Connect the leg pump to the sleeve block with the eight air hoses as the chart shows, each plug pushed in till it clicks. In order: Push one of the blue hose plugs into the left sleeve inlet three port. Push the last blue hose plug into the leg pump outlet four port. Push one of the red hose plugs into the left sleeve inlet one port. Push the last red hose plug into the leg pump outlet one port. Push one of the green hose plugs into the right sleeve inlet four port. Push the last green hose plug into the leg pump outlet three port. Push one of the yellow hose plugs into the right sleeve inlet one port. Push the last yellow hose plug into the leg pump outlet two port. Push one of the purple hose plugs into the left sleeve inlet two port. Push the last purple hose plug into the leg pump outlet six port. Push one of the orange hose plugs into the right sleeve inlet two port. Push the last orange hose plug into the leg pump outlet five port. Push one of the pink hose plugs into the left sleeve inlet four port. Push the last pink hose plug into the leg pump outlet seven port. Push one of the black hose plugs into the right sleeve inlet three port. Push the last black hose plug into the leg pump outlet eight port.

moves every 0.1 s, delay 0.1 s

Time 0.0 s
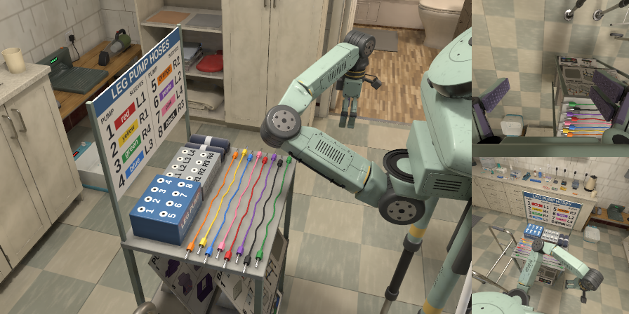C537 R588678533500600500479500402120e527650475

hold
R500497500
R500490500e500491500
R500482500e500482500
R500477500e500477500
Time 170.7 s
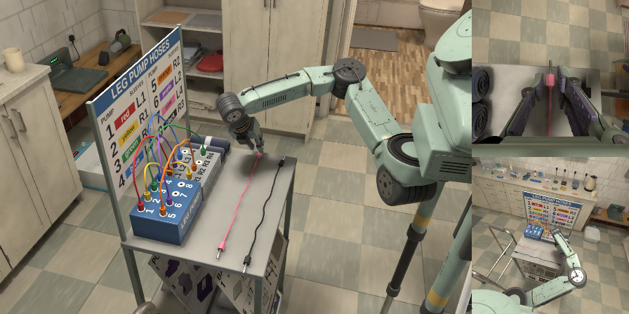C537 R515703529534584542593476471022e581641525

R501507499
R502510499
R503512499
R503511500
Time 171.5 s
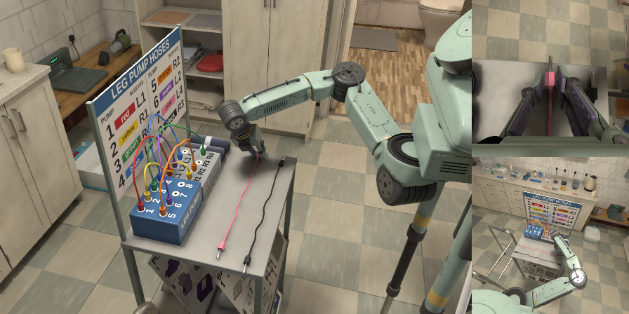C537 R517710529534584541593476472022e582644527

hold
R500501500500500499490
hold
hold
hold
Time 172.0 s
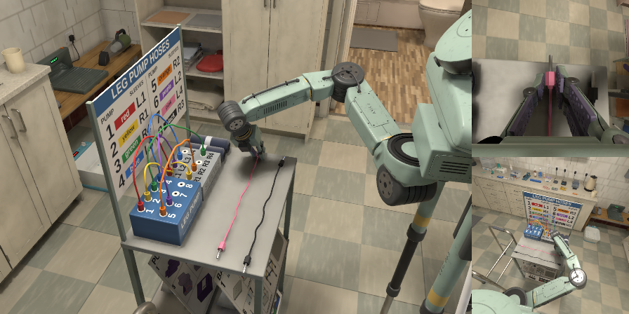C537 R517710529535584541593475472016e582644526

hold
R500500500500500500495
hold
hold
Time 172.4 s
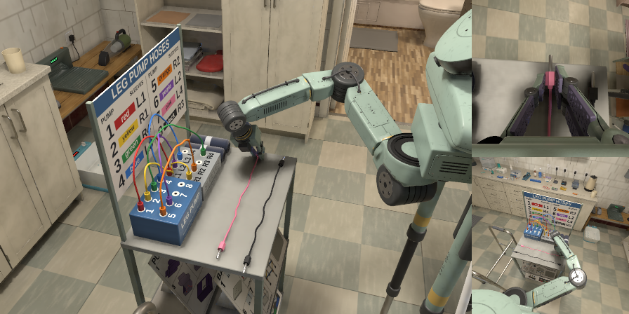C537 R517710529535584541593475472016e582644526

R500496501499501502490e504495500
R501491502498502503500
R501483504497504505500
R500477504495506507500
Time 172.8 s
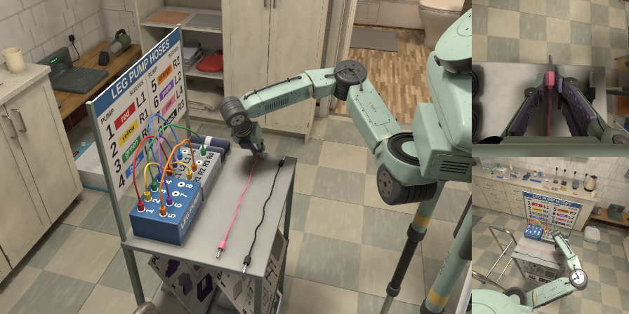C537 R517707529533586539593478470015e583643527

R499472505494507509500
R497469505493508511500e518491500
R494470504492509512500e515493500
R491470502491510512500e512496500
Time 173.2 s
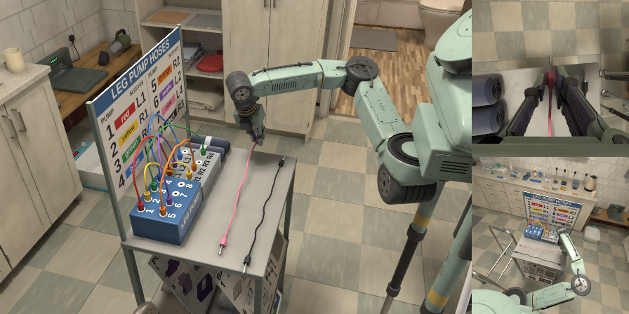C537 R516695531523593527591489461015e590640527

R489472502491510512500e509499501
R488472502492510513500e509499501
R488472501492510513500e509499501
R489473501491510513500e508500501
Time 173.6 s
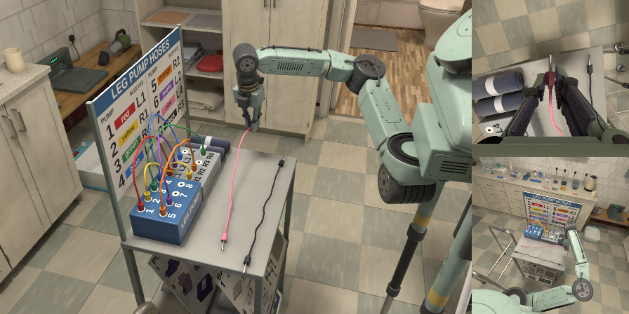C537 R511682532507599512586500448015e595639527

R489475501491510513500e509501501
R488478501491510513500
R489484499491510513500
R490491497491510514500
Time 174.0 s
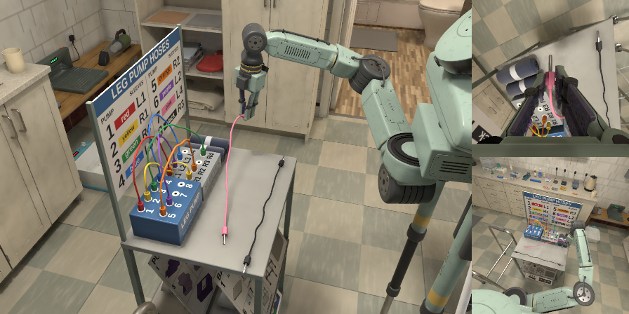C537 R506671532489599499576508435015e598639528

R491497495492510514500
R492501495492510513500
R492504494491510513500
R492505494490510514500e521519505
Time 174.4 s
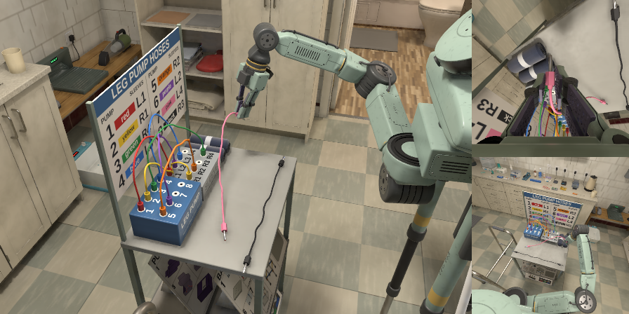C537 R502670530468594491562514423015e604645530

R492504494491510514500e521520504
R493504494491509513500e518523504
R492505493491510513500
R492505494491510513500
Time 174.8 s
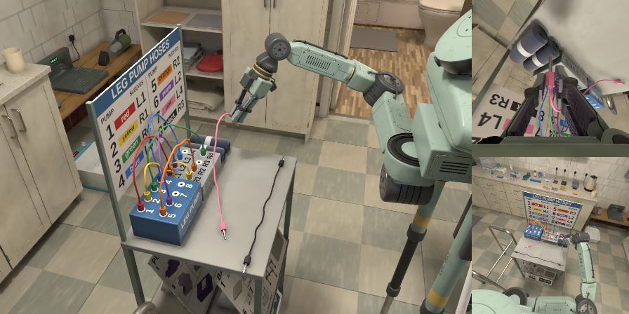C537 R499673528448584485547514413015e613654532

R492505493491509513500
R491505493491510514500
R489507494491510514500
R486509494491510513500e512524499
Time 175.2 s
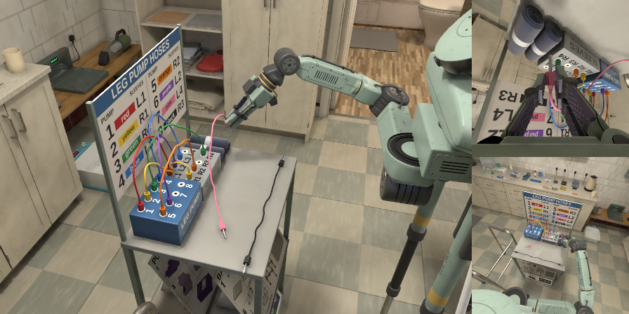C537 R495675525430570484531510405015e620666532

R481511495492509512500
R476511495493508511500
R472511495494507509500
R469510496496505507500e482510502
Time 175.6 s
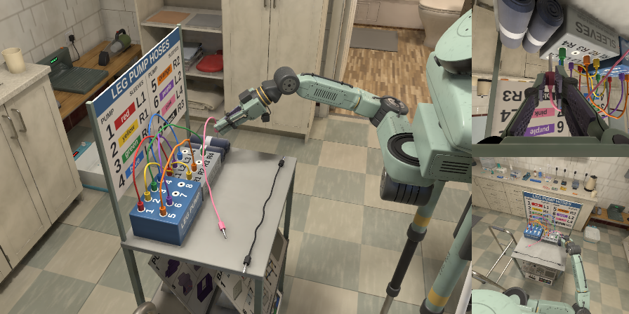C537 R485679523417555487517502401015e622676532

R469507496e477502503
R469505495500501501500e473498503
R470506495e472498502
R472507496e475498501
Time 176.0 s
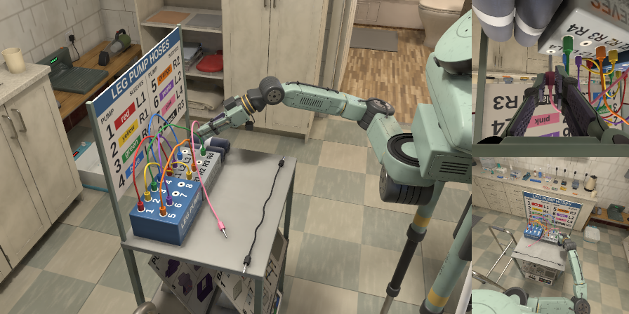C537 R472682521414550488514500401015e612678533

R477507496e478500500
R481507496e484499500
R487506497
R492504499
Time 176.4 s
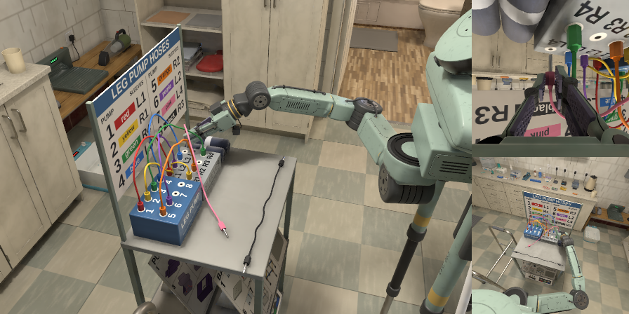C537 R462686519414550489513501401015e603678534

hold
R499500500
hold
hold
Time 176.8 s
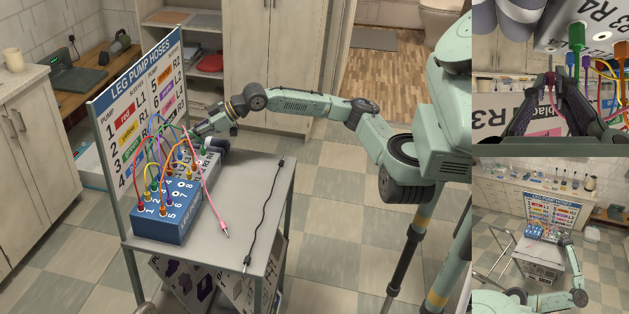C537 R461686519414550489513501401015e601678534

hold
hold
R500503500
R500506500500500501500
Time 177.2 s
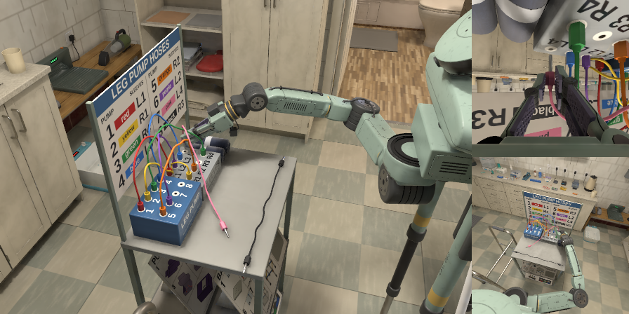C537 R461686519414550489513501401015e601678534

R500509500
R500510500500500498500
R500507499501500493500
R500503500502500488500
